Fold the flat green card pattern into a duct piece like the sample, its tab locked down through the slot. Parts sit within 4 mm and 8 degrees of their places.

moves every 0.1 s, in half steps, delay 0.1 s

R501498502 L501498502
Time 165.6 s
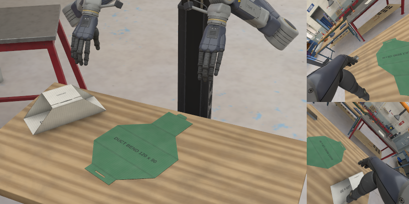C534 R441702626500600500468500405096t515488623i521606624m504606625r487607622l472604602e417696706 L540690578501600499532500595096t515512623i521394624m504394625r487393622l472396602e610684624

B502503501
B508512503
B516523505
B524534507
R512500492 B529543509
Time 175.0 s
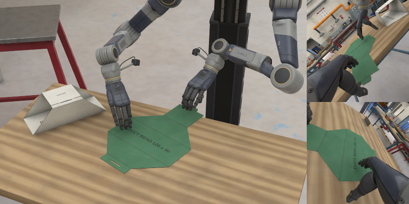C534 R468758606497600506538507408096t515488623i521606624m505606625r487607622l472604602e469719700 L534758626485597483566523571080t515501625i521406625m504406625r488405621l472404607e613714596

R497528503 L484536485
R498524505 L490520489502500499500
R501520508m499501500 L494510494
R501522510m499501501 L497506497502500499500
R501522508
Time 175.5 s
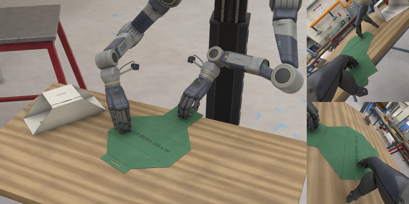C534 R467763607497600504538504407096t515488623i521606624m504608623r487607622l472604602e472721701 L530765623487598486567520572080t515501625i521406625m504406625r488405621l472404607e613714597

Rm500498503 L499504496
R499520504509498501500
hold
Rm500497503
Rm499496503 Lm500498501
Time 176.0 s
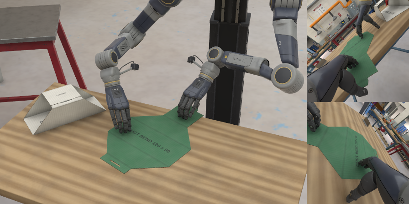C534 R467763607498600501538502408096t515488623i521606624m504609624r487607622l472604602e474721703 L530765623486598486566520572080t515501625i521406625m504407625r488405621l472404607e613714597

Rm499496504 L499500498504500494500
Rm500495504 L497496497509500490500e494492494
R501520502m500495503 L495496493511500490500
L495496493510500492500m500498500
L495496493510500492500
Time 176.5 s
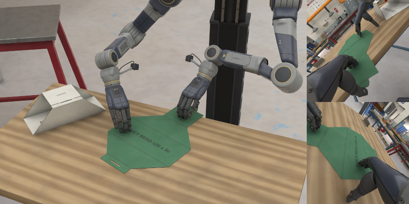C534 R467763607498600501538502408096t515488623i521606624m504607625r487607622l472604602e474721703 L530764623492599491567512573081t515502624i521406625m504406625r488405621l472404607e612713596

L492496490509500490500
Rm500495502 L492496488509500490500t500498500m500497500
L489496487510500492500t500496500
L488498485508500493500
L488498483506500494500t500492501m501496501
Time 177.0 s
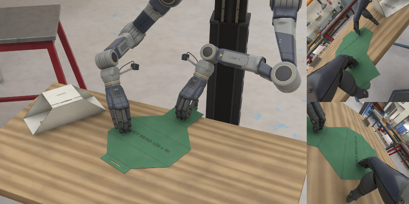C534 R467763607498600501538502407096t515488623i521606624m504607625r487607622l472604602e474721703 L529763622499600499568501573085t515506623i521406625m504407625r488405621l472404607e611712595

L485498482505500496500t500491501
L485500482t500491501
L488502485t501492501m500501500
L492504488t501493501m499501500
L492506490497500503500
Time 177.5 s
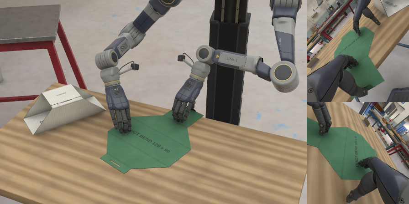C534 R467763607498600501538502408096t515488623i521606624m504607625r487607622l472604602e474721703 L526762618501600502568498573080t515501624i521406625m505406625r488405621l472404607e610711594

L494508489495498504500
Rm500495502 L497508491495498504500
L497508492497500503500
Lm500497500
L499508496498500501500
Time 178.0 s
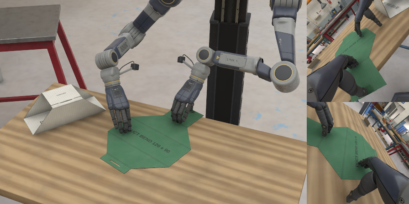C534 R467763607498600501538502408096t515488623i521606624m504607625r487607622l472604602e474721702 L524763617498600499568502574079t515501624i521406625m504407625r488405621l472404607e610711595

Lm500496500
Rm500494503
Lt500494501
Lm500495500
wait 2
L505494502492500507500t500493501i500504501m500501500r500503500l500503501e501496497
L510480509483500512500t500483501i500509501m500504500r500505500l500505502
L514474514480500516500t501470498i500517500m500511499
Rm500494502 L517476517483500517500t502467495i500518499m500511499r500505500l500504501
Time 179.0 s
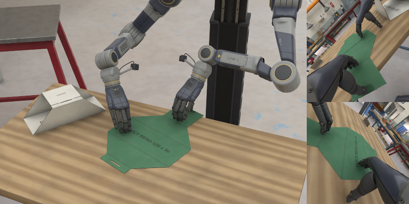C534 R467763607498600501538502408096t515488623i521606624m504606625r487607622l472604602e474722703 L525761618494600494567509573070t515494625i521410626m504408625r488408621l472407608e611711594

L520478520481500517500t502470492i500518498m500513499l500503501
L523478524479500518500t499518501i500494500m500501501r500505500
L522484526479500518500l500503500
L520492520481498517500t499519503i500495500m500501500r500509500l500509500
L523504511482492515500t500507500i500499500m500501500r500504500l500502500
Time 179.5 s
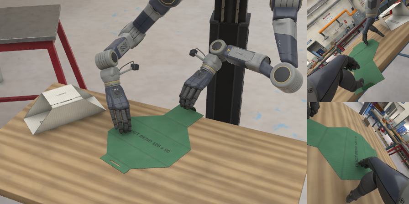C534 R467763607498600501538502408096t515488623i521606624m504606625r487607622l472604602e474721702 L530755623478594475564533570047t515481624i521420625m504418625r488415621l472412609e612713596

L528514501485486512500t500499500i500503500m500503500r500503500l500502500e495514515
L533522490486478509500i500501500r500501500l500502500e499520520
L536528483486472509500t500497500i500503500m500503500r500503500e503526527
L539532478487468507500t500492499i500504500l500503500e515534535
L536532475491468505500t500498500i500502500e528540543
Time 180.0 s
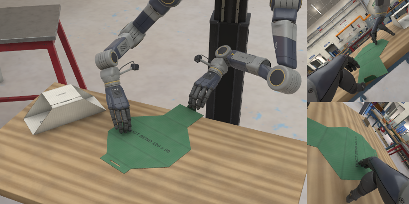C534 R467763607498600501538502408096t515488623i521606624m504606625r487607622l472604602e474721702 L538758622472586458547551572048t515485624i521422625m504421625r488421621l472419609e612718601

L522522484494480502500t500491499i500505500m500503500e523528530
Rm500495503 Lt500503500i500499500m500501500
hold
Lm500499500
hold
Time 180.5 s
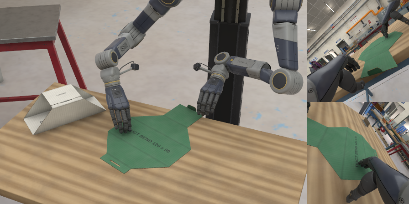C534 R467763607498600501538502408096t515488623i521606624m504606625r487607622l472604602e474722702 L543762618477583450535555576042t515481624i521424625m504424625r488422621l472420609e616724607

hold
L497502499
L497502497
hold
hold
Rm499494502
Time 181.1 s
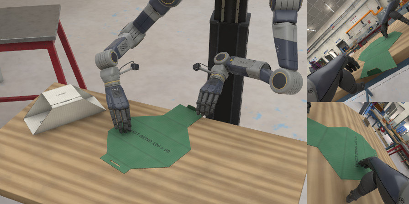C534 R467763607498600501538502408096t515488623i521606624m504607625r487607622l472604602e474722703 L543763618477583450535555576045t515483624i521423625m504423625r488422621l472420609e616724607

hold
L497504497
L492510490500504500500
L489512487500506500500l500501500
L487504488500506500500
Rm500494502 L488494489500508500500t500497500i500501500m500501500r500503500l500502500
L488482491500510500500t500492500i500504500m500502500l500502500
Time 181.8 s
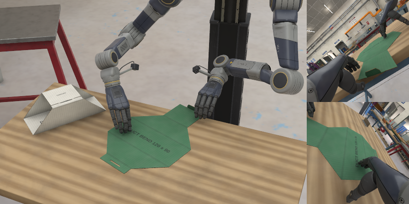C534 R467763607498600501538502408096t515488623i521606624m504606625r487607622l472604602e474722702 L541764616476583450538555574045t515483624i521423625m504423625r488422621l472421609e616722605

L488472491500512500500t500500501i500501500m500501500r500504500l500504500
L488464489500512500500t500496500i500502500m500501500r500504500l500505500
L486462486501514502500t500493499i500503500m500502500
Rm500495503 L484462485500514500500t501486497i500506499m500503499
L484472485500514500500t501491498i500504499m500502499
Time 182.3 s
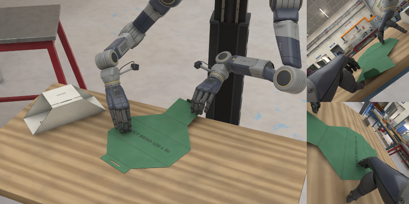C534 R467763607498600501538502408096t515488623i521606624m504606625r487607622l472604602e474722702 L537756613470583454545555570037t515478624i521427625m504425625r488428622l472427609e617716598

L484486485497514503500t501493498i500503499
L486496484494514506500t500499500i500499500
L486500486490514508500t500497500i500501500
Rm500494503 L490502489490510508500t500500501i500499500
L493500492494506506500t500497499i500501500
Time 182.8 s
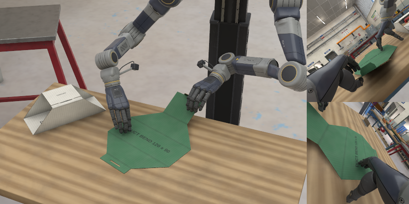C534 R467763607498600501538502408096t515488623i521606624m504607625r487607622l472604602e474722702 L533752609461580454552560560026t516471623i521430624m504427624r488428622l472427609e619709593

L496500495497504503500t500496499i500501500e495490493
Lt501491498i500507499m500506500r500506500l500505500
hold
Lt500492498r500505500l500505500
Lt500497499m500503500r500503500l500503500
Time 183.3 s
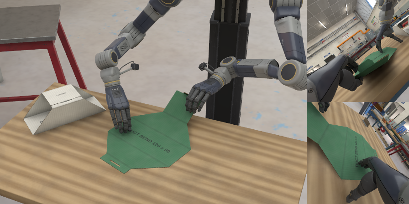C534 R467763607498600501538502408096t515488623i521606624m504607625r487607622l472604602e474721702 L532752608457577453553564557017t516466622i521436624m504432624r488433622l472431609e618708591

Lt500496499i500502500
Lt500496499
Lt500494499i500503500m500503500r500503500l501503500
Li500503500
Lt501494499i500503500m500503500r500503500l500503500
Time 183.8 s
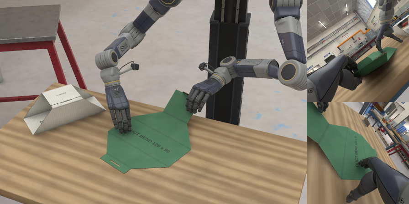C534 R467763607498600501538502408096t515488623i521606624m504606625r487607622l472604602e474721703 L532752608457577453552564557010t516462621i521439623m504435624r488436622l472434609e618708591

Lt501495499i500503500m500503500r500503500l500503500
Lt500495499i500503500m500503500r500503500l500503500
Lt500495499m500503500r500503500l500503500
Rm501494502 Li500503499m500503499r500503500l500503500
Lt501495498i500504499
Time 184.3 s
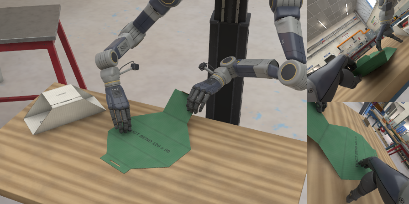C534 R467763607498600501538502408096t515488623i521606624m504606625r487607622l472604602e474721703 L532752608457577453552564557001t516458621i521443624m504440624r488441622l472439609e618708591

Lm500502500r500502500l500502500
Lt501495498
hold
Lt500494499i500504499m500501500r500501500l500501500
Rm500495502 Lm500502499
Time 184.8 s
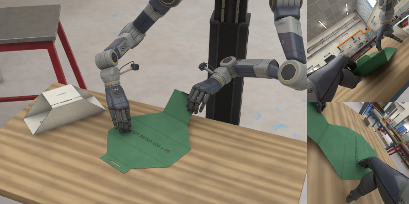C534 R467763607498600501538502407096t515488623i521606624m504606625r487607622l472604602e474721702 L532752608457577453552564557000t516458621i521444624m504443624r488444622l472442609e618708591

Lt501493498r500502500l500501500
Lt501492497i499505498m500502499l500502500
Li499506498
L494498494506500494500
L489492487517500483500
Rm500494503 L485486482527498475500m500502500
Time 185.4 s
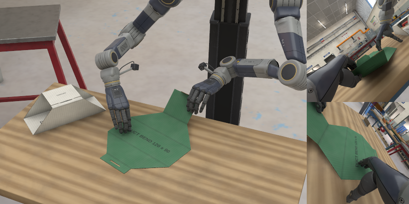C534 R467763607498600501538502407096t515488623i521606624m504607625r487607622l472604602e474721702 L532752608459579455554562558000t516457622i520444624m504443624r488446622l472445609e618707591

L483486481529498475500e503474484
L483488481529500475500r499501500e496470482
L483490481529502475500t501492497
L483492481529500475500r500501500
L482494479529500475500
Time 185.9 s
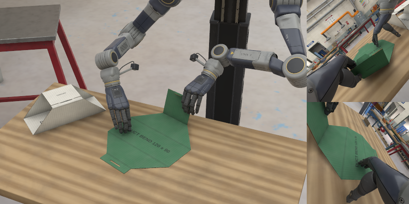C534 R467763607498600501538502408096t515488623i521606624m504607625r487607622l472604602e474721702 L528750604480595478564530570000t516457622i520444624m504444625r487447622l472445609e619700587

L483496481529500475500
L483498483529500475500e472470487
L483502483529500473500
L483502483529500473500
Rm499494502 L483502483529500475500
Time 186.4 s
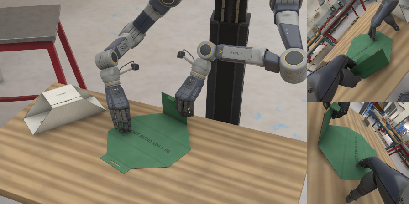C534 R467763607498600501538502407096t515488623i521606624m504606625r487607622l472604602e474722703 L524749600504600504567494574000t516457622i520444624m504443625r488447622l472445609e612693584

L483504481529500475500
L483502481526500478500
L480498480519500483500
Rm500495503 L479486478514500486500i500506498
L479468478511500490500e468472499
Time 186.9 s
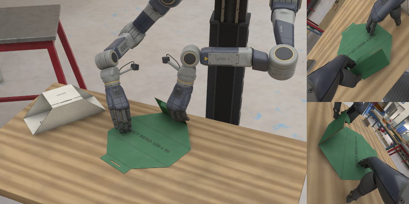C534 R467763606498600501538502408096t515488623i521606624m504606625r487607622l472604602e474721702 L520749595526592528563462568000t516457622i520444624m504443625r488447622l472445609e602690584

L479458478509500495500t501492497l500501500e471468497
L477454478505500496500m500503499
L474458475
L470466468
L466472463i500507498
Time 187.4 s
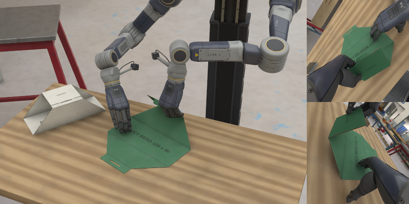C534 R467763607498600501538502408096t515488623i521606624m504606625r487607622l472604602e474721703 L515739589531588534560453565000t515457622i521444624m504444625r488447622l472446609e593683584

L462476458
L466480463t502491497
L473484471
L490490491497500503500
L512494515494500506500
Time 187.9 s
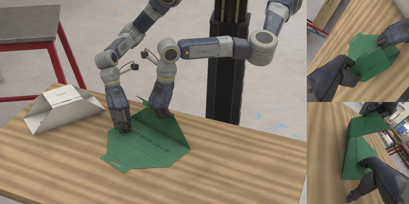C534 R467763606498600501538502408096t515488623i521606624m504606625r487607622l472604602e474721703 L506733580532588534560453565000t516457622i521444625m504444625r488447622l472446609e584678587

L531496534491498510500i499508497m501504499r500501500l500501500e551504477
Rm499495502 L542498547487498511500
L543500548486500514500t501495498i500504498m500502499
L539504543484500514500t500499500i501500500m499500500r500499500l500499500
L532506537482500515500t500501500i501498500m499498500r500498500l500498500
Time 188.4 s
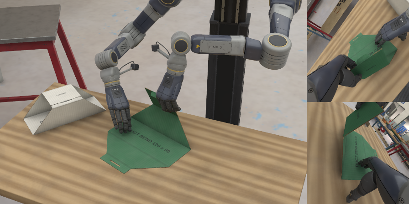C534 R467763607498600501538502408096t515488623i521606624m504606625r487607622l472604602e474721703 L513732588523594525563466569000t516457622i520444625m504444625r488448622l472447609e597680582

L529508532482500515500t500502500i500497500m500497500r500496500l500496500
L525508527484500514500t500500499i499500500m500499499r500498500l500498500
L517508519486500514500t500501500i500499500m500498500r500498500l500498500e527506497
Rm499495503 L513510512486500514500t500509501i500493500m500492500r500488500l500489500
L512514509484500514500t500513501i500490500m500491500
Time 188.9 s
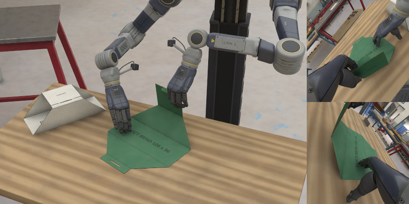C534 R467763607498600501538502408096t515488623i521606624m504606625r487607622l472604602e474721702 L520734595509599510567487573002t515459622i521442625m503441625r488445622l472443609e607683581

L508518506481498519500t500511501i500493500r500490500l499490500
L511524500479492524500t500510501i500493500m501494500r500493500l501492500
L513530495480488528500t500508501i500494500m501494500r500493500l501492500
Rm500495502 L514534493484486531500
L516536492484484531500t500505500i500496500m500496500r500496500l500496500e541548519
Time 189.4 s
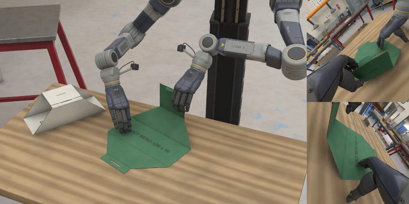C534 R467763607498600501538502408096t515488623i521606624m504606625r487607622l472604602e474721703 L522740595488599492563514577030t515475624i521430625m504429625r488429622l472427610e615691582

L516536492484484531500
L516536490484484531500t500504500i500497500m500497500r500497500l500497500
L517538488481484530500
L517540488480484528500t500503500i500498500m500498500r500498500l500497500
L515542488478486529500e515540531
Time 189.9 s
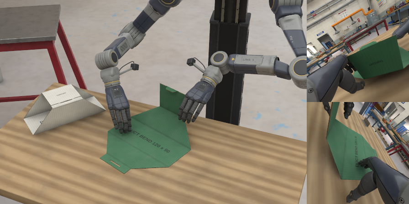C534 R467763607498600501538502408096t515488623i521606624m504606625r487607622l472604602e474721702 L526749592462589474543542580042t515481624i521425625m504424625r488424622l472422610e625705590

L512532492483490523500i500499500r500499500
L505514496491496512500
Rm500496503
hold
hold
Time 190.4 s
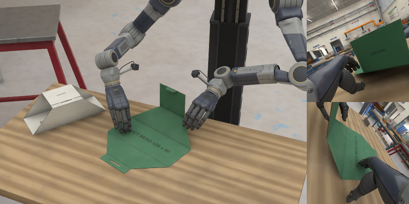C534 R467763607498600501538502408096t515488623i521606624m504607625r487607622l472604602e474721702 L528755590451578461529557577044t515483624i521424625m504423625r488423622l472420610e627711595

L493498492t500503500i500497500m500497500r500497500l500497500
Rm500495502 L486496486t500505500i500495500m500496500r500496500l500496500
L483494483m500496500r500496500
L483492483r500497500l500498500
L483488481
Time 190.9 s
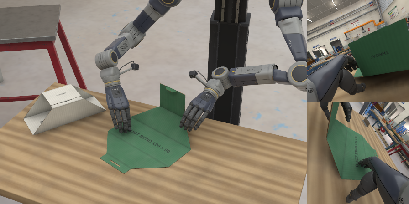C534 R467763607498600501538502408096t515488623i521606624m504607625r487607622l472604602e474721703 L525754587451578461529557577053t515487624i521419625m504419625r488419622l472417610e626711594

L482486479503502503500m500499500
L483480476508506506500
L482474474513508508500e510474481
L482476473517506507500e506472481
L478482469516504503500
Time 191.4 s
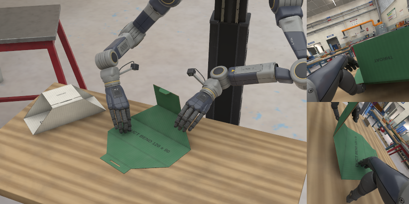C534 R467763607498600501538502408096t515488623i521606624m504607625r487607622l472604602e474721703 L520749581447579469530552580056t515489624i521419625m504418625r488418622l472416610e626707592

L473488467515502499500
L470492464514502497500
L468496463515500495500t500497500e474474482
L468500463513500495500t501496501e471474483
Rm500495502 L470504464511500496500e472478487
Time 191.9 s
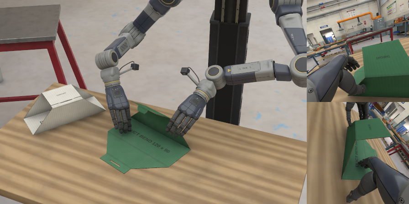C534 R467763607498600501538502407096t515488623i521606624m504607625r487607622l472604602e474721702 L512747573448584482532539586057t514491624i521419625m504418625r488418622l472416610e623701587

L473510467509498497500t501495500e476486492
L475516471509498497500t501494500e473492495
L475518473508500497500t502493500e476494498
L482518479506500498500t502493500e480496499
L489514487t502493500e487498500
